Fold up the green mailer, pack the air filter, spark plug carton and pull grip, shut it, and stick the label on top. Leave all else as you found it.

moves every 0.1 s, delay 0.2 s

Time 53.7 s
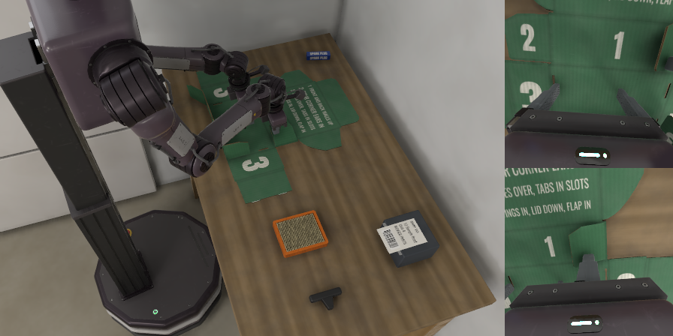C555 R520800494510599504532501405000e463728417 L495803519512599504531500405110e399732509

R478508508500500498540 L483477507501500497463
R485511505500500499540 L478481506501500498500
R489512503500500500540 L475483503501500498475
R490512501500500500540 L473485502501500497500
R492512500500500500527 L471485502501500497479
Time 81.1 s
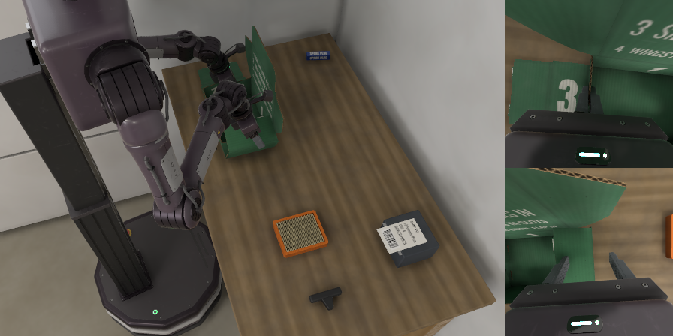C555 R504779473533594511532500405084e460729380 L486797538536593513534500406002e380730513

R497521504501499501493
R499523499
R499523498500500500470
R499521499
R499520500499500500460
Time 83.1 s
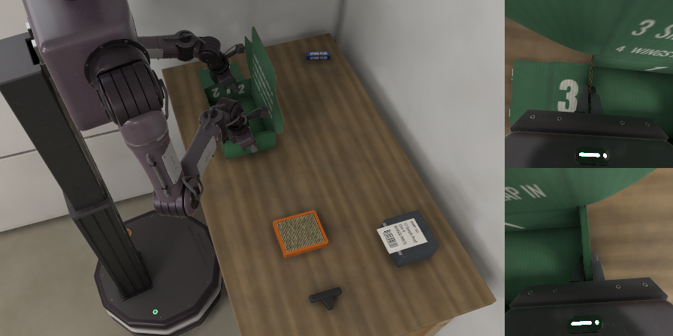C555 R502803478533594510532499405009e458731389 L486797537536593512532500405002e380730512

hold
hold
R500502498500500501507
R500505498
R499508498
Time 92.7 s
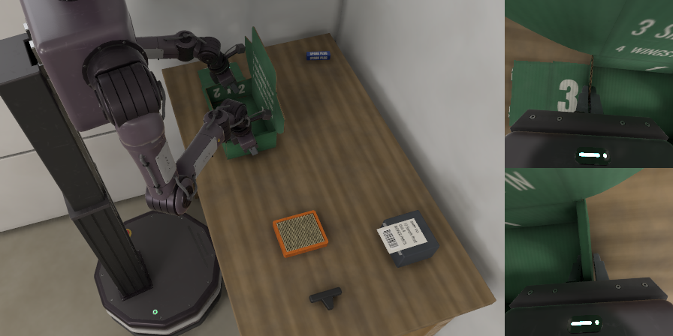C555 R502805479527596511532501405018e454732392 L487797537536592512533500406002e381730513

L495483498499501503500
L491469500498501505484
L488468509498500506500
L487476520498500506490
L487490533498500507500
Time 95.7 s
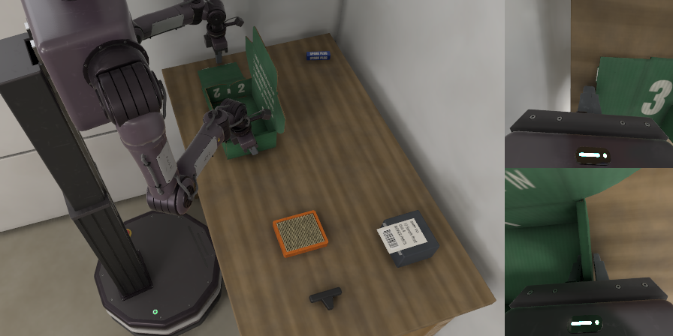C555 R502805479528595510532501405018e454732392 L468805581500600499532500405000e405727526

hold
hold
hold
hold
hold
hold
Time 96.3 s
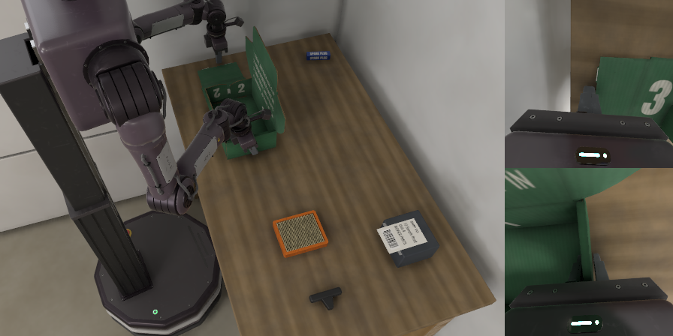C555 R502805479528595510532501405018e454732392 L468805581500600499532500405000e405727526

hold
hold
hold
hold
hold
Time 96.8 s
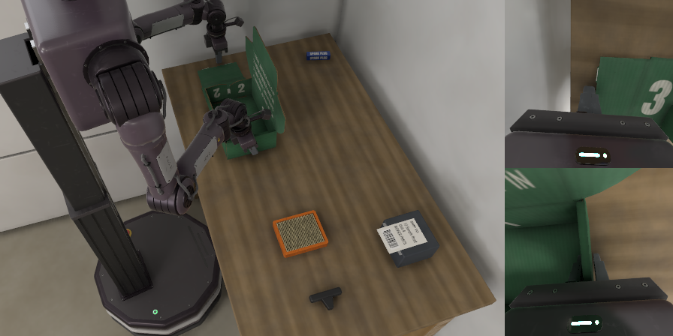C555 R502805479528595510532501405018e454732392 L468805581500600499532500405000e405727526

hold
hold
hold
hold
hold
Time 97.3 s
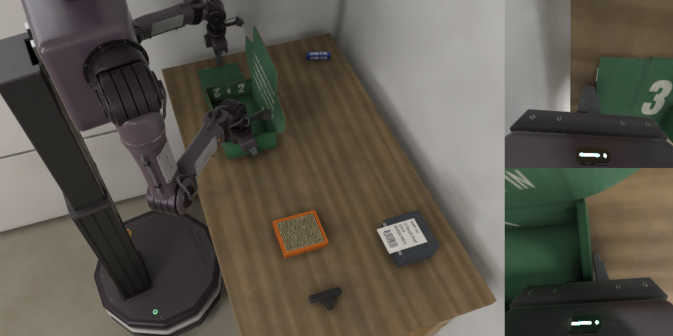C555 R502805479528595510532501405018e454732392 L468805581500600499532500405000e405727526

hold
hold
hold
hold
hold
hold
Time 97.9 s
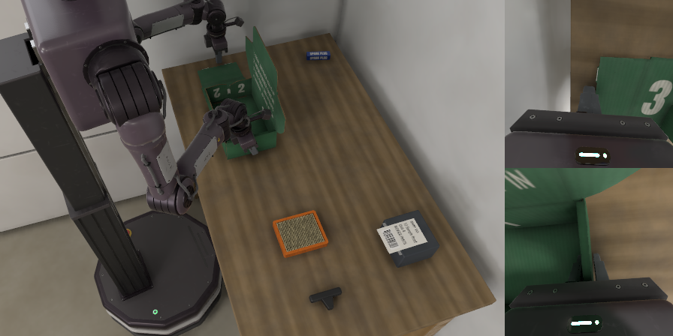C555 R502805479528595510532501405018e454732392 L468805581500600499532500405000e405727526

hold
hold
hold
hold
hold
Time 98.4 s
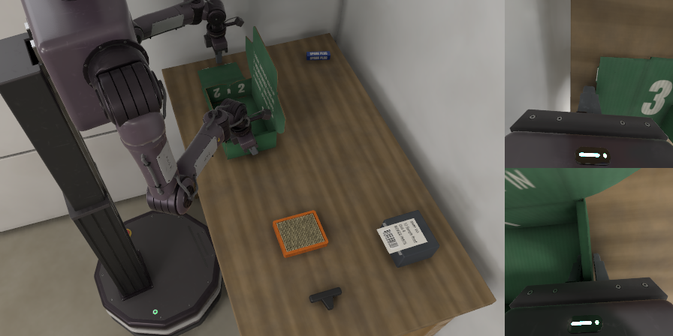C555 R502805479528595510532501405018e454732392 L468805581500600499532500405000e405727526

hold
hold
hold
hold
hold
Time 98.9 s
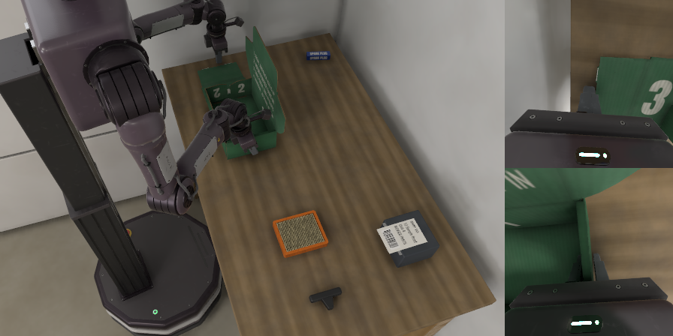C555 R502805479528595510532501405018e454732392 L468805581500600499532500405000e405727526

hold
L501505499
L501510498501500500500
L502508496
L502503494
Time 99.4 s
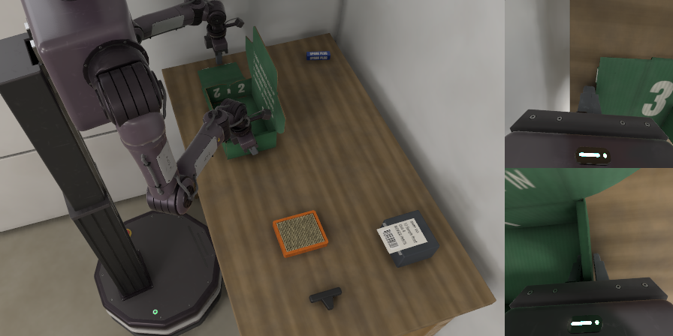C555 R502805479528595510532501405018e454732392 L469807581500600500532500405000e405727526

L503502491
L503501490499500499500
L502495491498500497500
L503488491497501495500
L504483489495501492500
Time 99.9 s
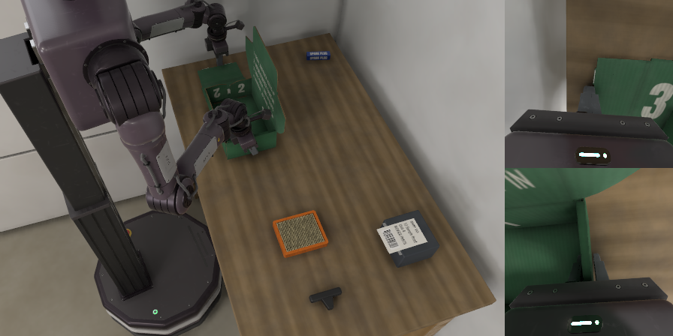C555 R502805479528595510532501405018e454732392 L469807580501600501533500405000e405727526

L505480487494501490500
L505480484494501490500
L506482482495502490500
L508486477496502491500
L509489472497502492500
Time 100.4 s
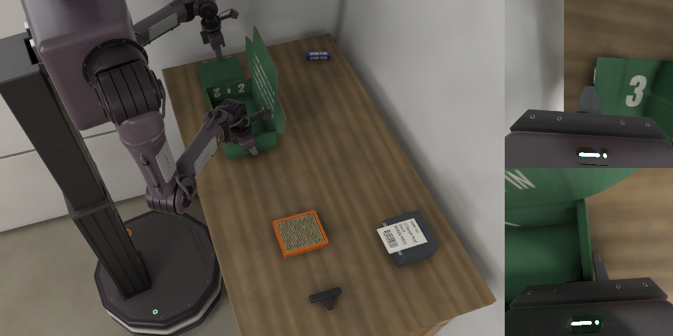C555 R502805479528595511532501405018e454732392 L470798577514599495532490406000e406730517

L511493466499501493500
L512497462502500494510
L509485471505499495509
L507477476506499495532
L508475477506499496500
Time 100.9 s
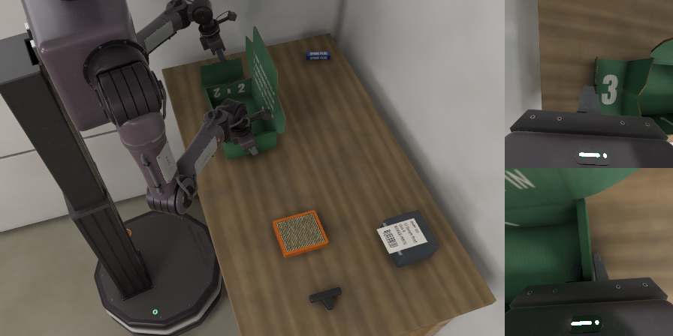C555 R502805479528595510532501405018e454732392 L475790562529596495528487405000e406732503

L508477475506499497540
L509481474505499498540
L509488473504498500540
L510496472504498501540
L510504471503499501540
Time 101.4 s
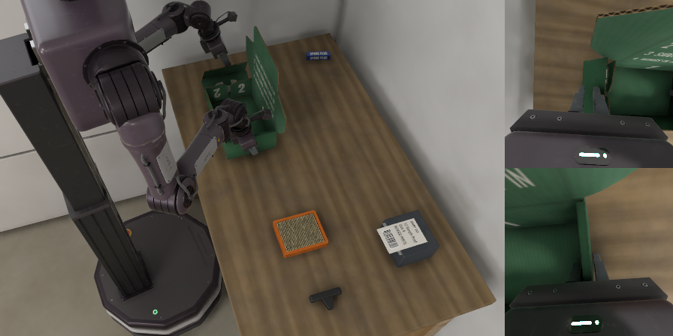C555 R502805479528595510532501405018e454732392 L479778549534594507531496405023e394733494

L509511472502500500540
L507517475500500500529
L504521486
L501522496500500501493
L500522501
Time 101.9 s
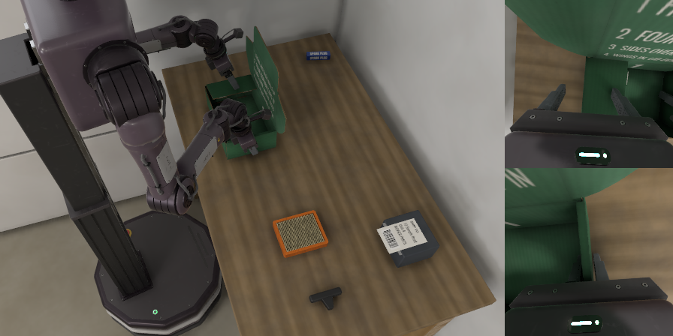C555 R502805479528595510532501405018e454732392 L484783535533594511532500405088e381731505

L500523501500501500470
L500521500
L500520499500500500460
L501518498500500500472
L500518500501500500479
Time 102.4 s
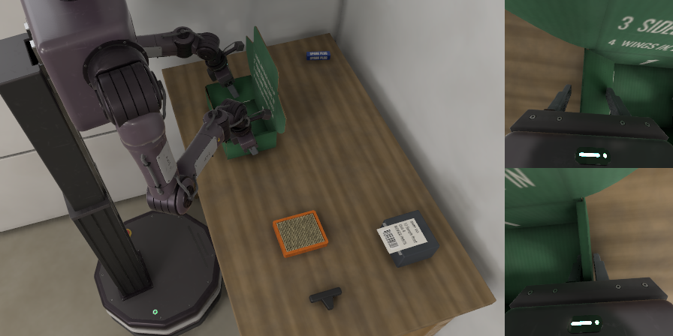C555 R502805479528595510532501405018e454732392 L484794535533594511532500405059e380731510

L500516500
R501511497500500497503 L499516502500500501484
R501505497 L499510503
R502499498500500496506 L500506500500500500490
R502493499 L500504499500500500491
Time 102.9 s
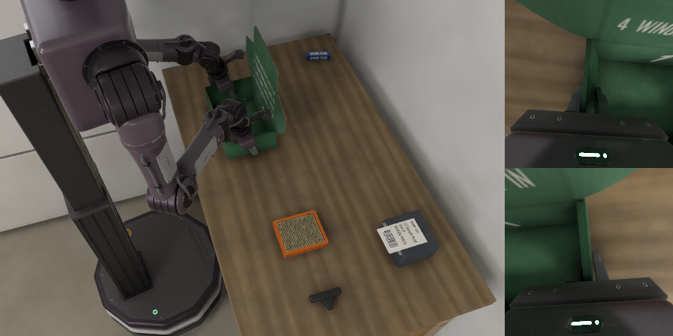C555 R502805479528595510532501405018e454732392 L484802535533594511532500405019e381730513

R502489499501500496500 L500502498500501500492
R501491499 L499501498500500500494
L499500499500500500494
L499499500500500500495
L499498500500500500495
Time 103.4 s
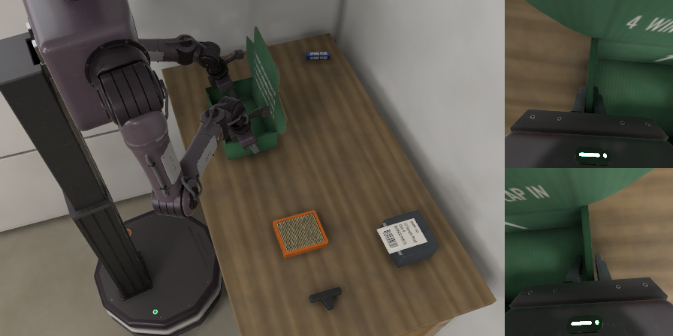C555 R503802478532594511532500405024e457731389 L484803536533594511532500405009e380730513

L499498500
hold
hold
hold
hold
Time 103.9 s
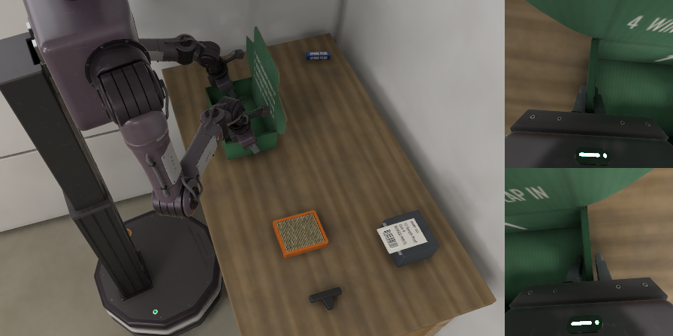C555 R503801478532594511532500405024e457731389 L484802536532594511532500405009e380730513

hold
hold
hold
L499499499
L498499499
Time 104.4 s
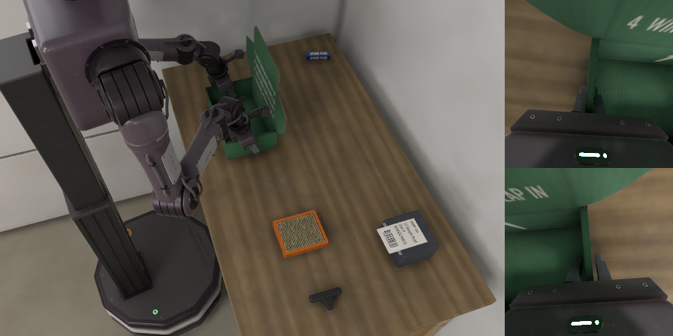C555 R503801478532594511532500405024e457731389 L484802536532594511532500405009e380730513

hold
hold
hold
hold
L500503499500500500507
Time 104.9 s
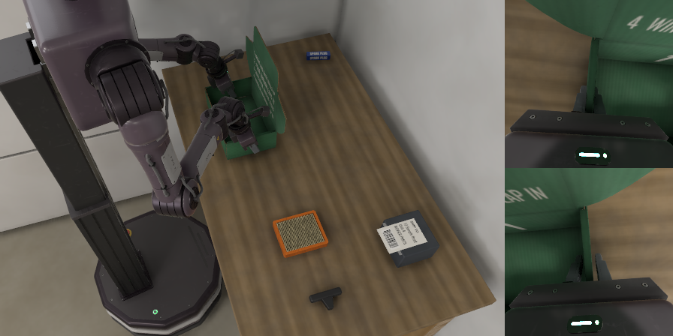C555 R503802478532594511532500405024e457731389 L484802536532594511532500405009e380730513

L500506499
L499508500
L498512499
L498515499
L498519499
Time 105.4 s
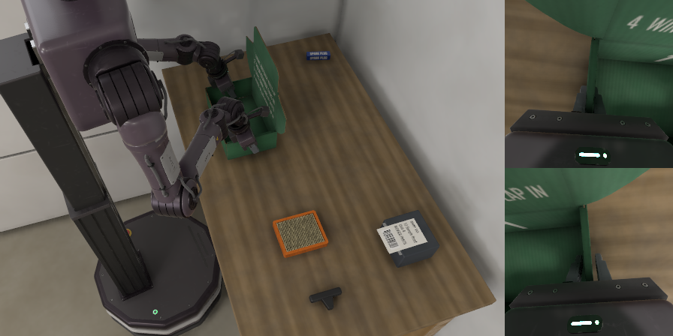C555 R503801478532594511532500405024e457731389 L484803536533594511532500405009e381730513

L498522499
L498522499
hold
hold
L499518500
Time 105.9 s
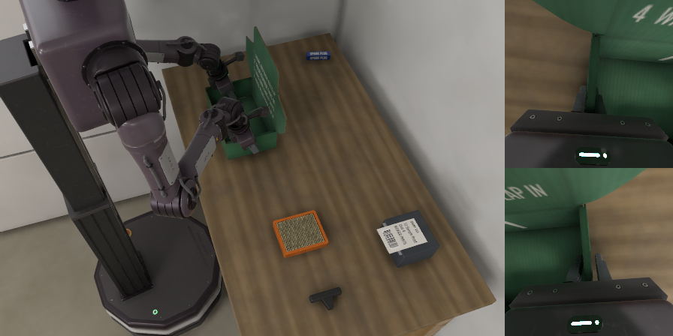C555 R503801478533594511532500405024e457731390 L484805536532594511532500405010e382730513

hold
hold
hold
L499521500500500499510
L499523500500500499509
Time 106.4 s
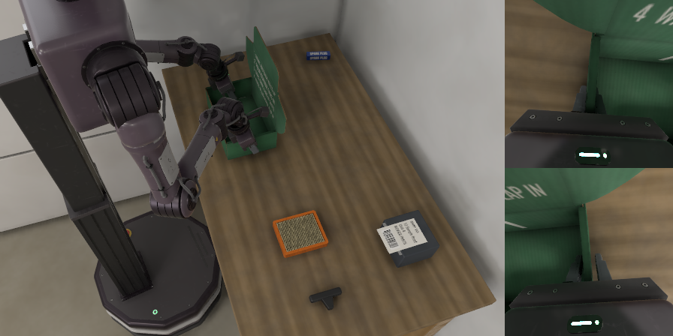C555 R503801478533594511532500405024e457731390 L484805536532594511532500405009e382730513

hold
hold
hold
hold
L500522501
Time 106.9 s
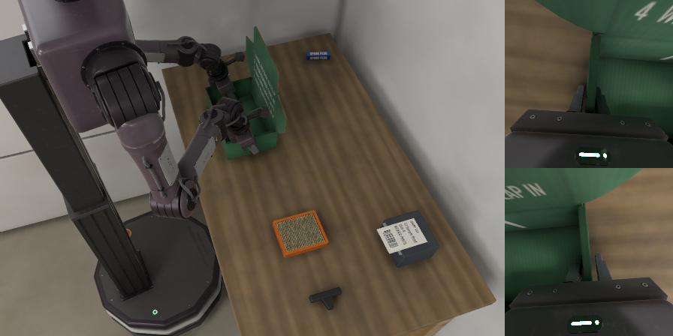C555 R502801478533594511532500405024e457731390 L483805536531595511532501405018e382731513

hold
hold
hold
hold
hold
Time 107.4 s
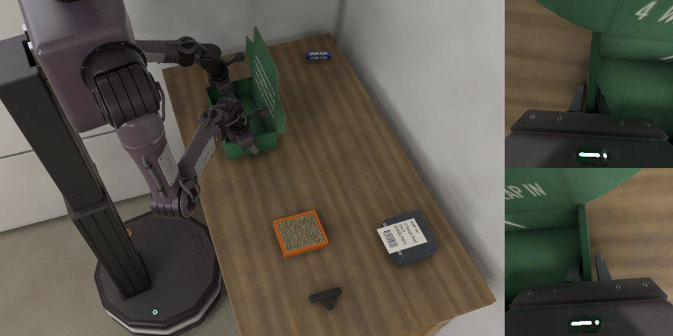C555 R502801478533594511532500405024e457731390 L483805536530595511532501405018e383731513

hold
hold
hold
hold
hold
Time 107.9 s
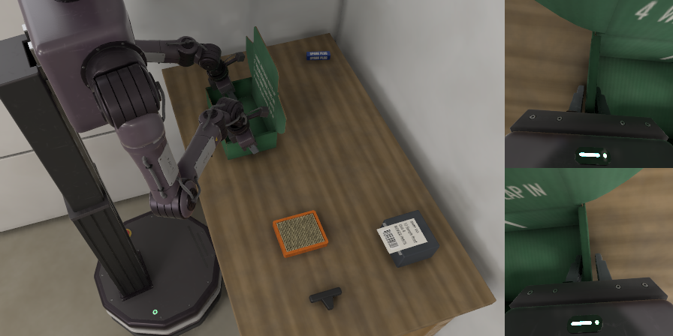C555 R502801478533594511532500405024e457731390 L483805536530595511532501405018e383731513

hold
hold
hold
hold
hold
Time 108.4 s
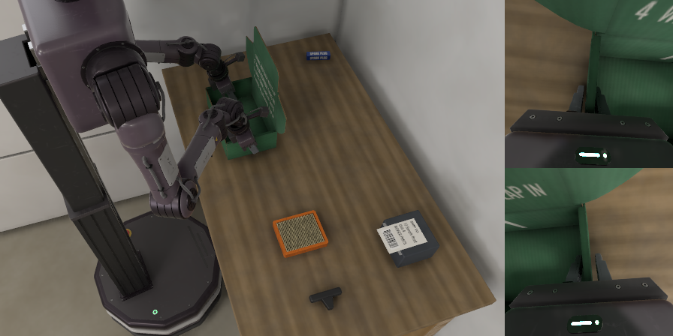C555 R502801478533594511532500405024e457731390 L483805536530595511532501405018e383731513

hold
hold
hold
hold
hold
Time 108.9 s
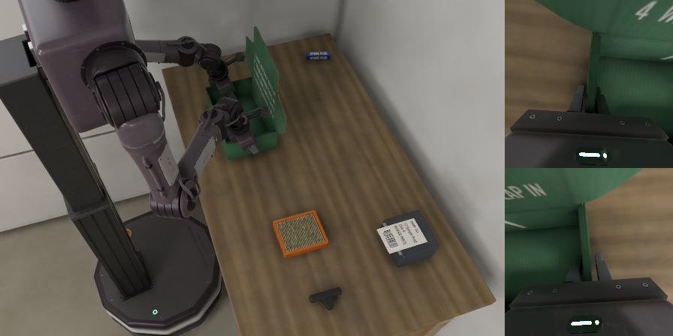C555 R502801478533594511532500405024e457731390 L483805536530595511532501405018e383731513

hold
hold
hold
hold
hold
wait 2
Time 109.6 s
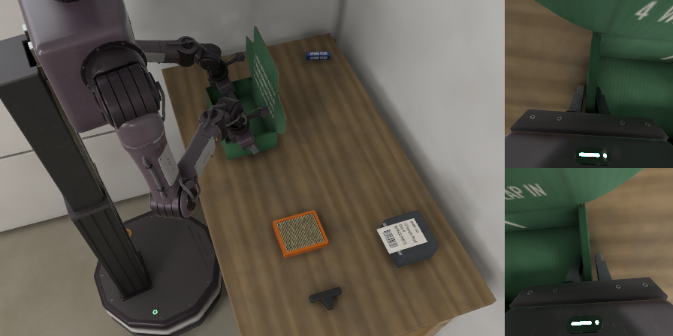C555 R502801478533594511532500405024e457731390 L483805536530595511532501405018e383731513

hold
hold
hold
hold
hold
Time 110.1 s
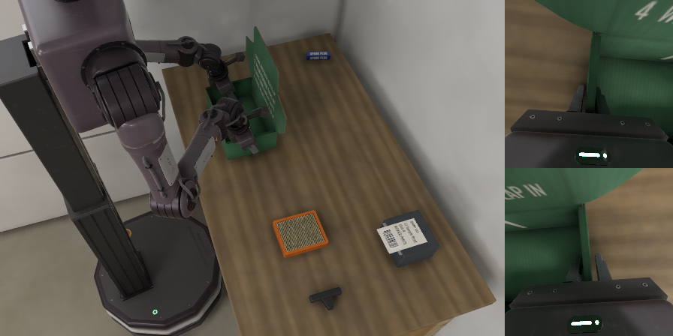C555 R502801478533594511532500405024e457731390 L483805536530595511532501405018e383731513

hold
hold
hold
hold
hold
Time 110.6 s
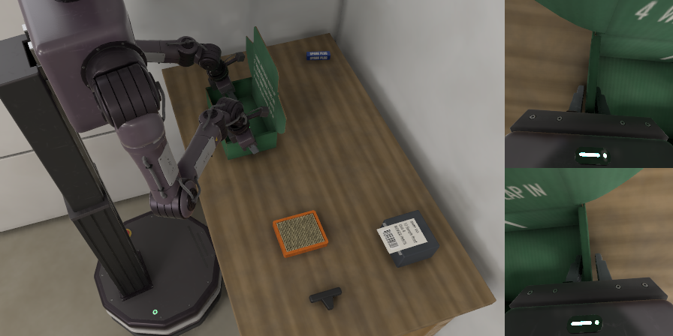C555 R502801478533594511532500405024e457731390 L483805536530595511532501405018e383731513

hold
hold
R502501502500500501497 L500513500
R503500501500500501494 L500503499
R502499500500499500500 L501494499e492497503
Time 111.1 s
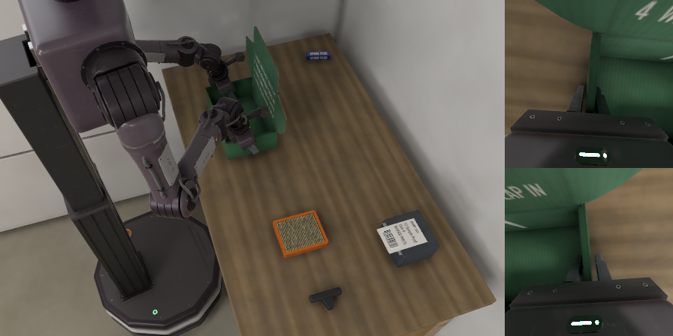C555 R503801478533594511532500405024e457731390 L483805536530595511532501405018e383731513

L501487499
R498499498 L499488498
hold
R499499498
R500500500500500500482 L500500499500500500482
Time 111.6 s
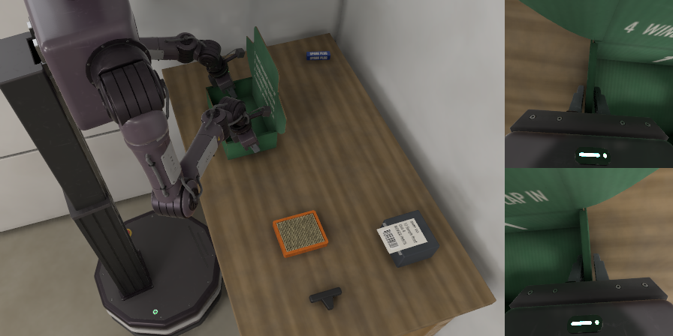C555 R504801478532594511533500405018e457731389 L484801536532594511532500405018e380730513

hold
hold
hold
hold
hold
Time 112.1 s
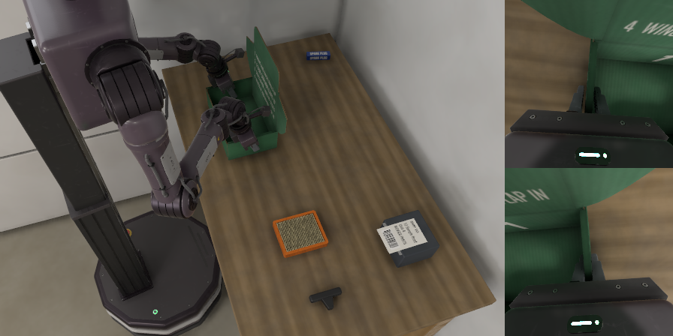C555 R504801478532594511533500405009e457731389 L484801536532594511532500405018e380730513

hold
hold
R500500498 L500500499
R503499496 L503499496
R507498493 L507497493
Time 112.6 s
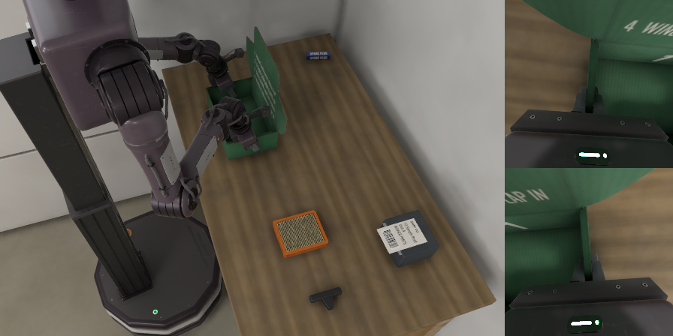C555 R504801478532594511532500405009e457731389 L484801536532594511532500405009e380730513

R508497492 L509496492
R510496490 L510496491
R516497485 L516497486
R523499479 L523499480
R527500477 L526500476
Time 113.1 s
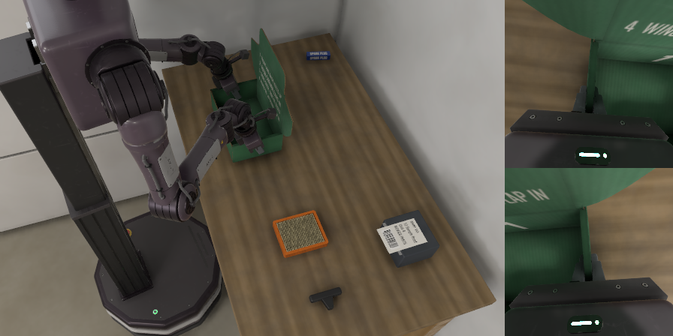C555 R508800474532594511533500405009e455731387 L489800532532594511532500405009e383731513

R527500476 L527500476
R527499476 L527499476
R527499477 L526499477
R526499477500501499500 L526500477
R525500478 L525500479
